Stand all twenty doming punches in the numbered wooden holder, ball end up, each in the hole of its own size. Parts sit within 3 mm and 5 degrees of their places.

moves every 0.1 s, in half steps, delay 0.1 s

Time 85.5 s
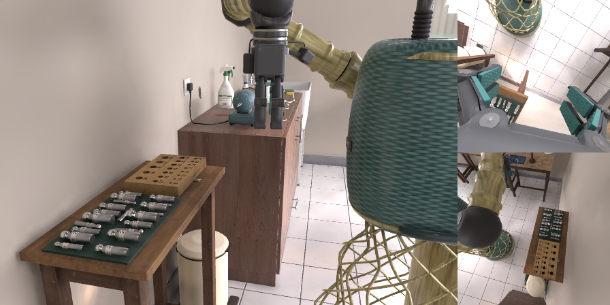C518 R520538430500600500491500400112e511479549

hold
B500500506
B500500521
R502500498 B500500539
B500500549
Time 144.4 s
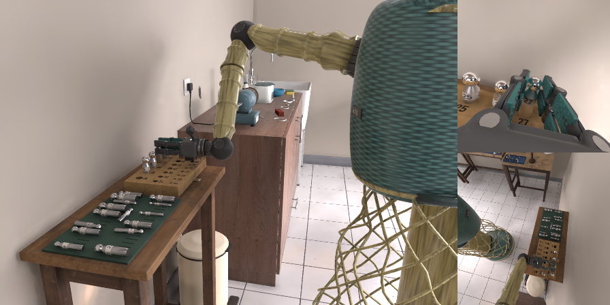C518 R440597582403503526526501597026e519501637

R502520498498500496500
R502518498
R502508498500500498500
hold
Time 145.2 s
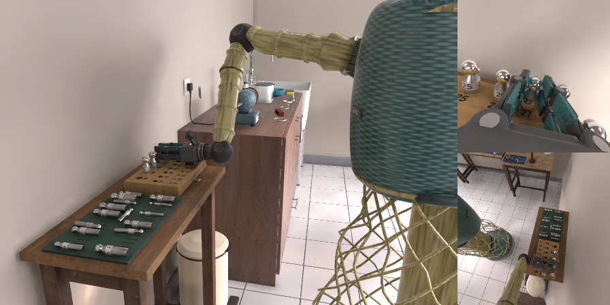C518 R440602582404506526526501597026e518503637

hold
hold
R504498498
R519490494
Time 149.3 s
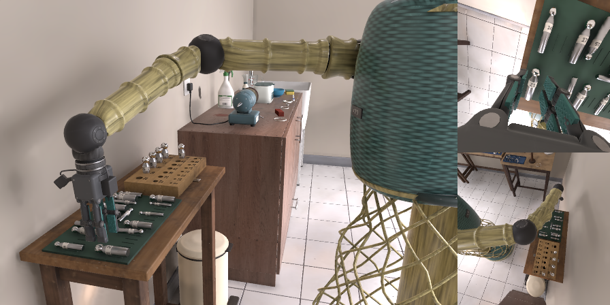C518 R427606443506600498526500597035e484513542

hold
R500512500500500500493
R500526502
R500534502502498500500
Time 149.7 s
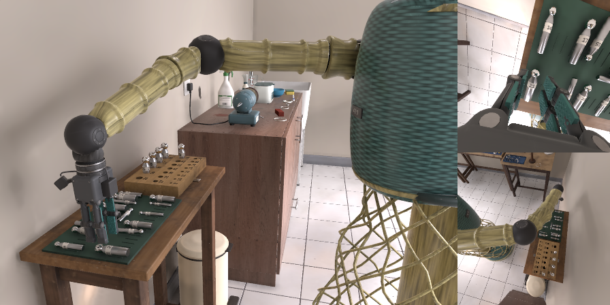C518 R427607444506600498526500597028e484514542

R500534500
R500528498
R500522500
R500516498
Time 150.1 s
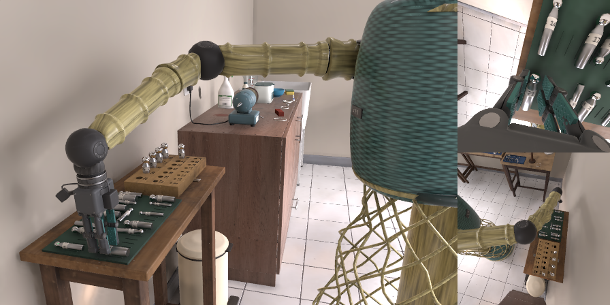C518 R427614444506600499525499597028e484518540

R500510498
R500504498
hold
hold
R500500500500500500472
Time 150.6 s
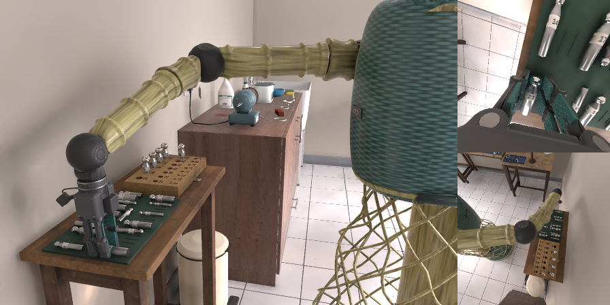C518 R427616443506600499525499597028e484519539

hold
hold
hold
R502496500
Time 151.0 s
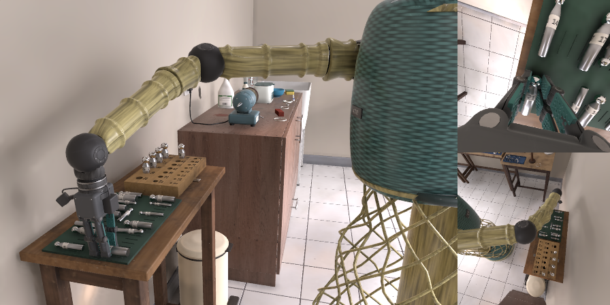C518 R427616443506600499525499597020e484519539

R502478500
R502456504500500502500
R505434529501500508500
R512428556502500514500
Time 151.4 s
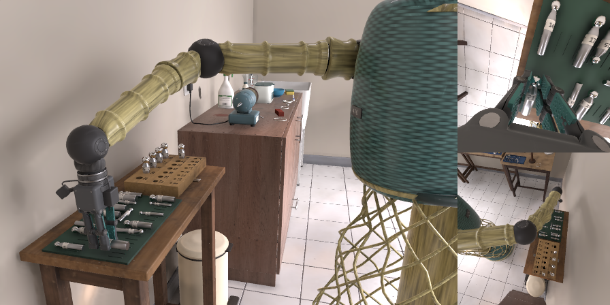C518 R427610444504600499525500597020e484516541

R517434580506500521500
R521448595509500527500
R523460599510500531500
R523464601510500533500e524426585
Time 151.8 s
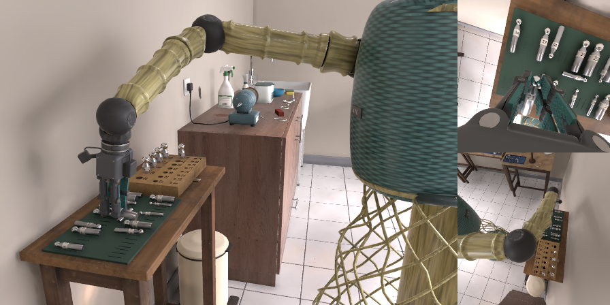C518 R430598462485599504525500597020e486499559

R522468603510500533500e527436580
R522470607510502533500e531440578
R524472605510502535500
R524474603510500535500
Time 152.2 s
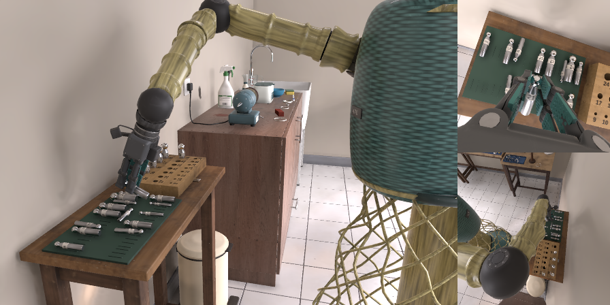C518 R435591485459591510525500597020e491484577

R524476603512500534500
R522476605512502534500
R522478603510502535500
R524480605510502535500
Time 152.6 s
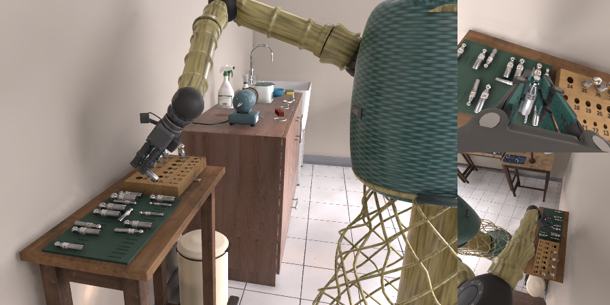C518 R440586508436575516525500597020e499475592

R524480603512500536500
R522482603512500536500
R522486605510502535500
R524490605510502535500
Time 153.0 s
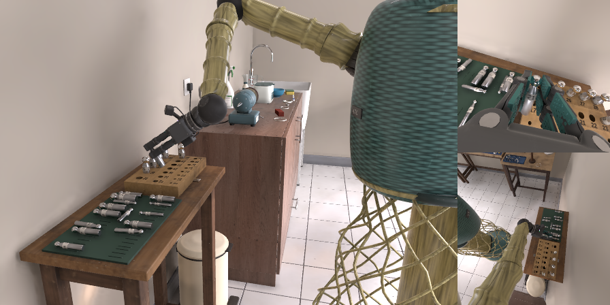C518 R444582530419554521525501597020e506474608

R524494605512502538500
R524498607512502538500
R524506603512502536500
R526518606510502535500e524544551
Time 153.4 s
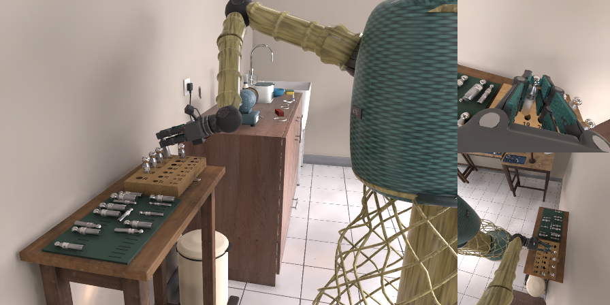C518 R449581554407529524525501597020e514479623

R521538597508500533500e514552540
R519554583509500527500e501560524
R512560554506502517500
R507554525503502508500
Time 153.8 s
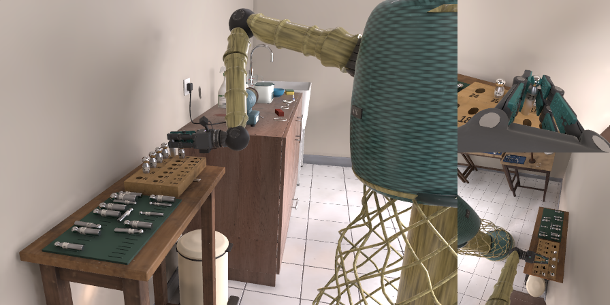C518 R454590573403507525525501597020e517490632

R503532506
hold
hold
hold
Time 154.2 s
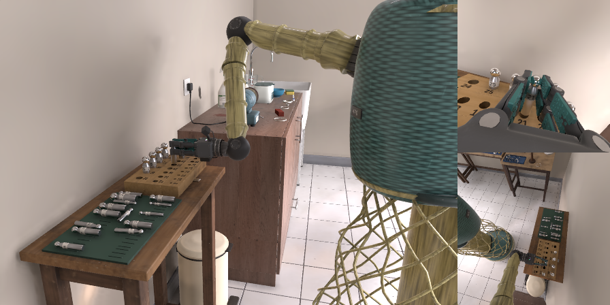C518 R454596575403504526526501597020e515497632

R498498498
hold
R498498496
hold
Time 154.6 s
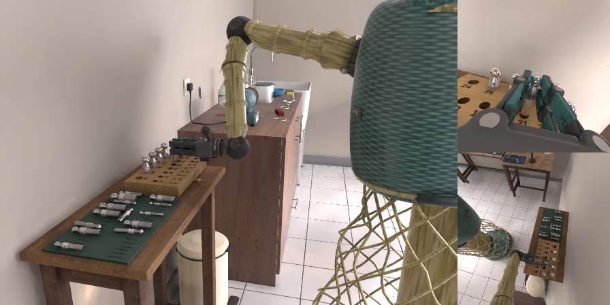C518 R454596575404504526526501597020e515497632

R500498496
R500498498
hold
hold
R502506500
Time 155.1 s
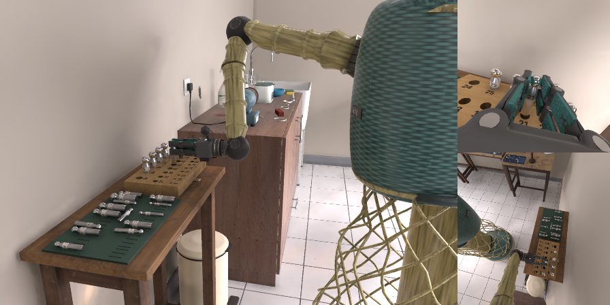C518 R454596574403504526526501597020e515497632

R502514500
R502514500
R500506502
hold
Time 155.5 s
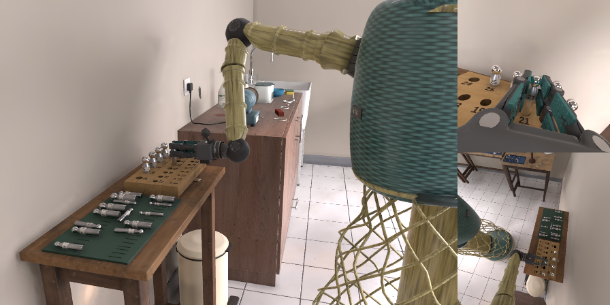C518 R454598575404504526526501597020e514499631

R500498498
hold
hold
hold
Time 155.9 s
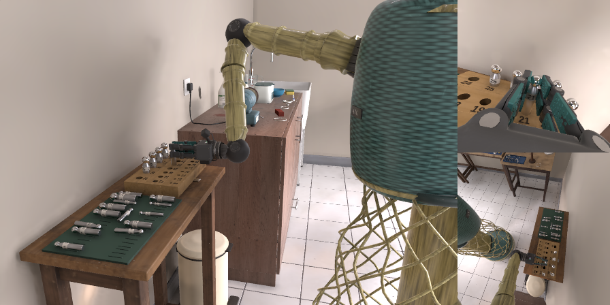C518 R454598575404505526526501597020e514499631

hold
R502498500
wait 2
R502498498
R502498500
hold
R502506500
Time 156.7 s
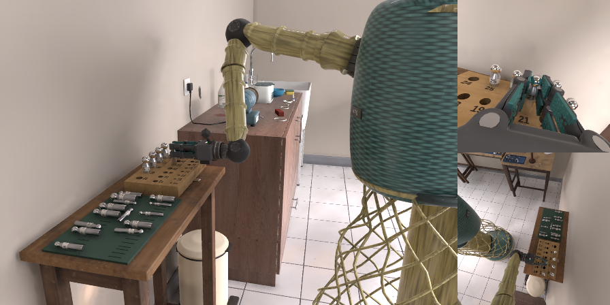C518 R454598575403504526526501597020e514499631

R502520500
R502530500e485522486
R502530500e485518486
R502520500
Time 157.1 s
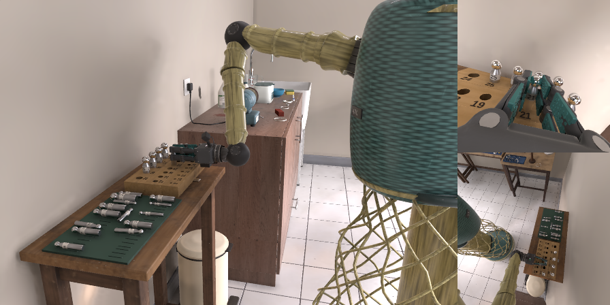C518 R454602575403504526526501597020e513502630

R502510500
R502502500
hold
hold
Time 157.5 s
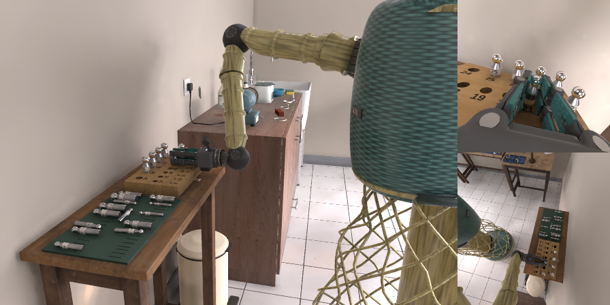C518 R454605575403504526526501597020e511504629

R502498500502500498523
hold
R502498500500500500500
R500500496
R509494493
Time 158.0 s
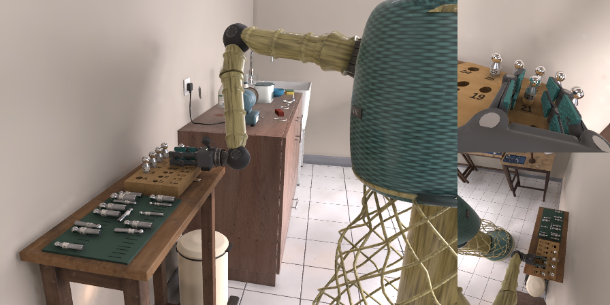C518 R454605575403505526526501597043e512504629

R525484491
R542476487499502492500
R550472484494508479500
R539476474491512471500
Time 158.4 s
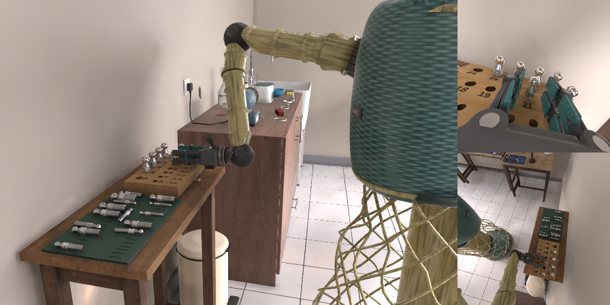C518 R459602573404507526526500597043e513502630

R517486462492512467500e504466496
R495496455492512465500e492466481
R487500454492512465500
R487500456492510465500
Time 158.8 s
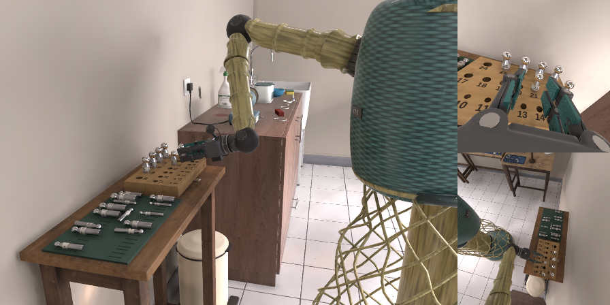C518 R464599566411531533534499594043e514495631

R487500454492508463500
R483500452492504463500
R482500450492502463500
R482500450490502463500
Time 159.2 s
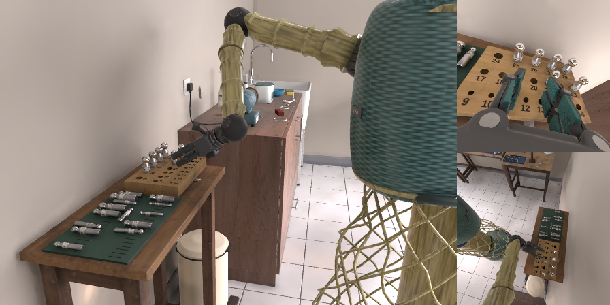C518 R461599556424555536539494592043e512489626

R484500450490500465500
R482500450488498464500
R481500452486496464500
R481500452484494466500
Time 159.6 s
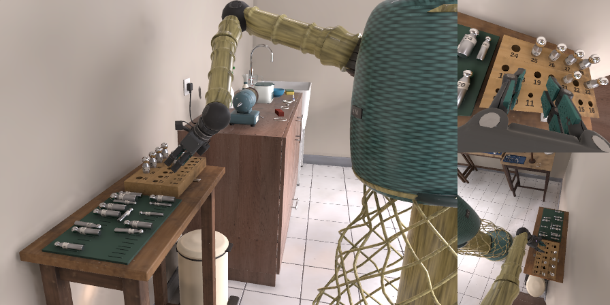C518 R457600545443576531537489592043e510483620

R483502452482492468500
R481502452479492469500
R481502454479494469500
R483504456477494471500
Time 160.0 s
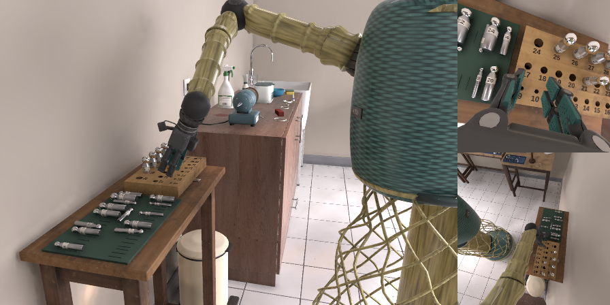C518 R454600534462591518530493595043e509482618

R483504456475494471500
R483506458475494473500
R483506458475496473500
R483512456479498475500
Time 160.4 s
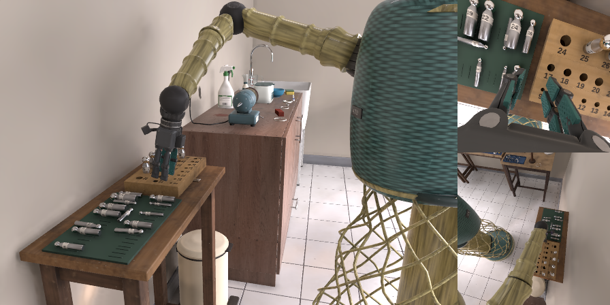C518 R450601524483599501525503597043e507486617

R483520458484498482500
R488520468491498491500
R494510485
R500500496498500500500
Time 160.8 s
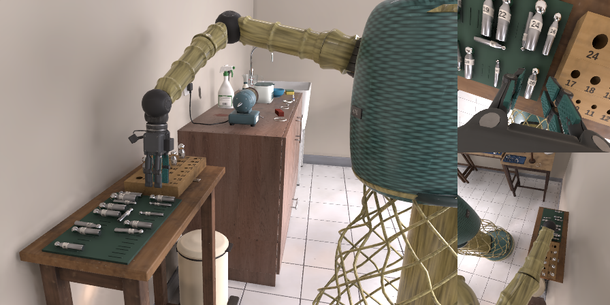C518 R447604516497599489524511596043e503493614

hold
R500500500
R498508500500500500482
R498520502
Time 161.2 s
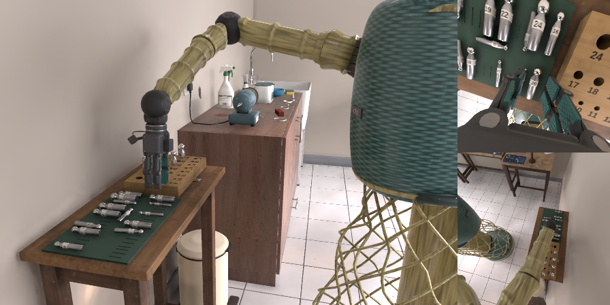C518 R447604515498599488524512596043e503494614

R498530502
R498536502
R498536502500502502500
R500532498
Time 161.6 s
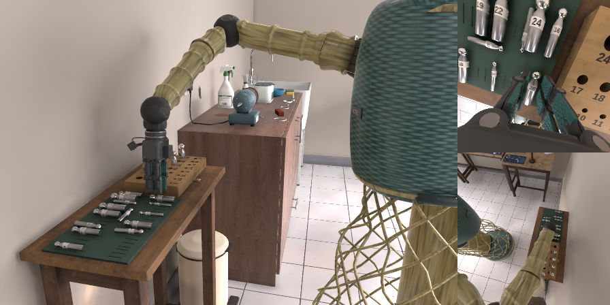C518 R446610516498599488524512596025e502497613

R500520498
R500512498
R500508498
hold
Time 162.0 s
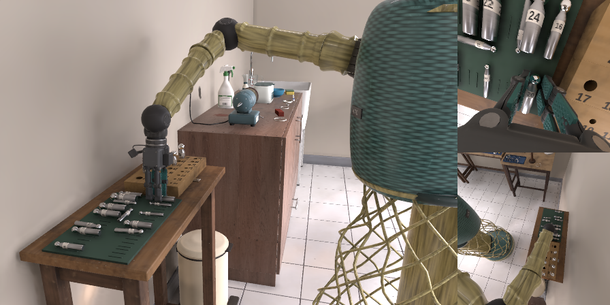C518 R446615515497599488525512596025e501499612

R500500496
hold
hold
R500498500500500500475
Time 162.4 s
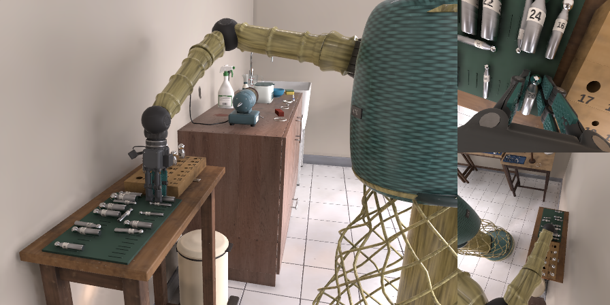C518 R446616515497599488525512596025e501500612

hold
R500500500
hold
R500490500
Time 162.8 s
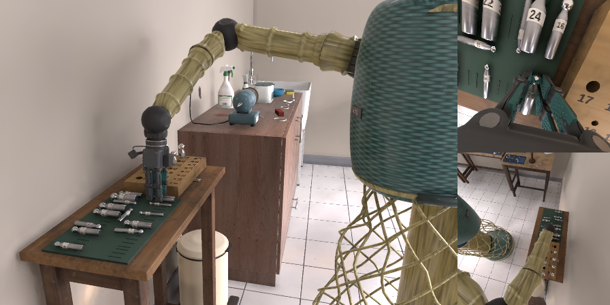C518 R446616515497599488525513596019e501500612

R502470502
R501452506503500510500e514472516
R503442510507500523500
R504446519508502531500
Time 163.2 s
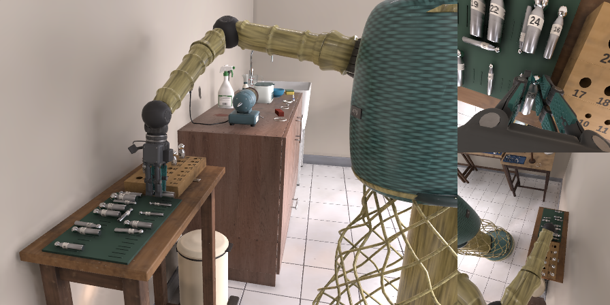C518 R446611516494599489525513596019e502496614

R503456525510502533500
R505468531510502533500
R504474535510502533500
R506478539512502536500
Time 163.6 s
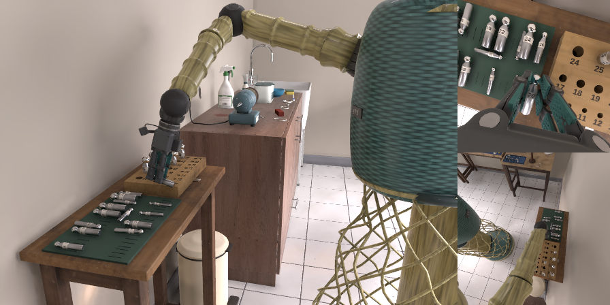C518 R446601521469595496523512597019e508486618

R508480539512502534500
R506482539512502534500
R505486541512502534500
R508488539512502536500
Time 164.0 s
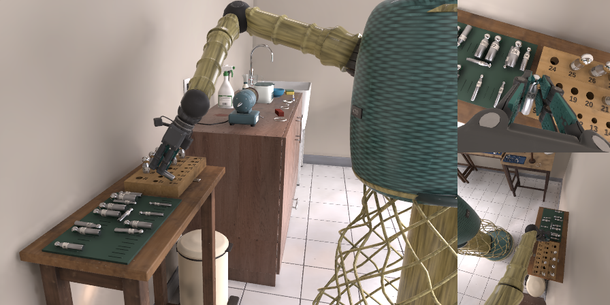C518 R447597530446584504522510597019e512484623

R507488541512502536500
R507490541512504534500
R507490541512504534500
R506492539512504536500
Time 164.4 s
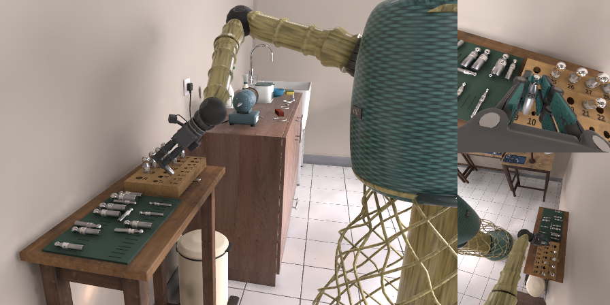C518 R448594539426566511521508597019e515488629

R507494541512504536500
R507494543512504534500
R507494543512502534500
R507494541514504536500
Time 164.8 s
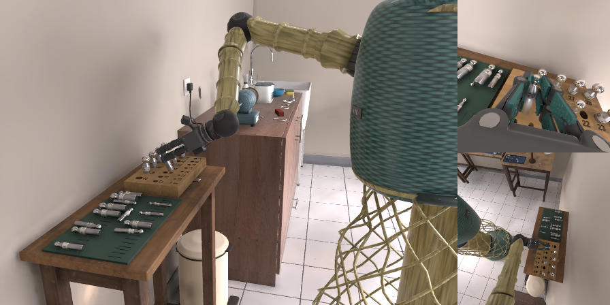C518 R449592548412544517522505597019e516494632

R508496539514504536500
R507500541512506534500
R507504543512506534500
R507512541512504532500
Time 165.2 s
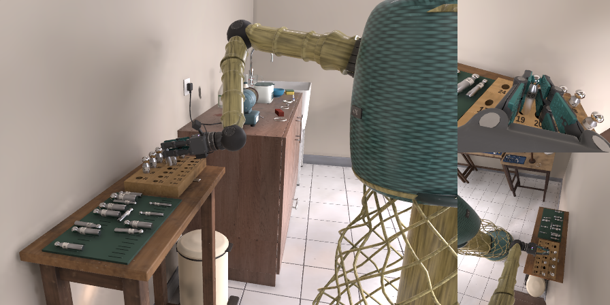C518 R451591557404518523524502597019e515501633

R508526533509502523500
R506524521505502513500
R503512506
hold
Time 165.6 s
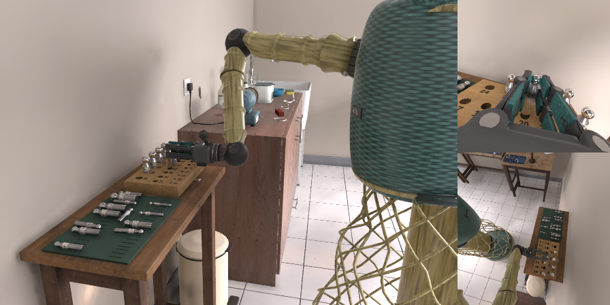C518 R452596565403500525525501597019e514509632

R500498498
hold
hold
R500508500
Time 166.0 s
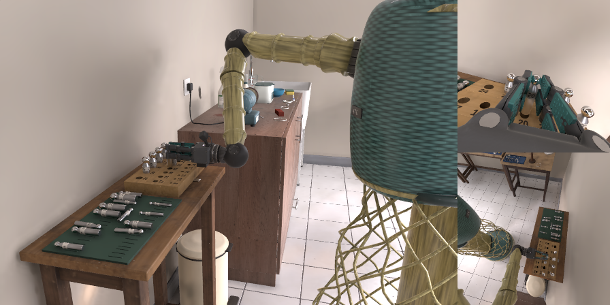C518 R452596565403500526526501597019e513509632

R500516500
R500514500
R500506498
R500502498
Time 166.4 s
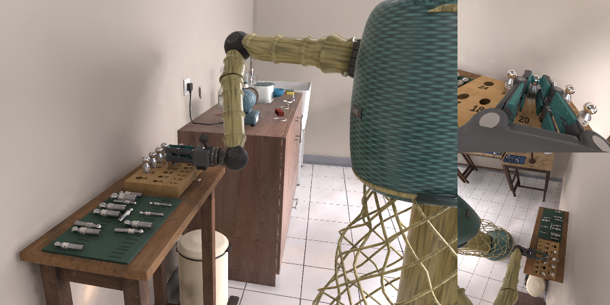C518 R452599565403500526526501597019e513511632

hold
hold
R500512500
R500526500
R500530500
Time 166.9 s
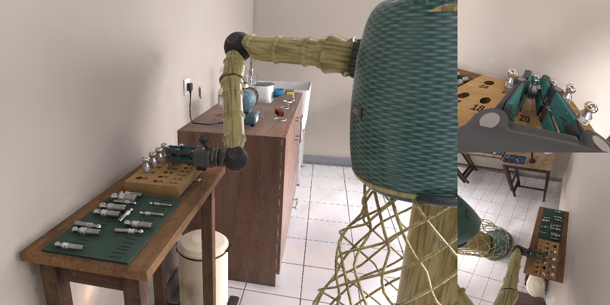C518 R452600565403500526526501597019e512512631

R502526500e489516487
R502514500
R500504500
hold
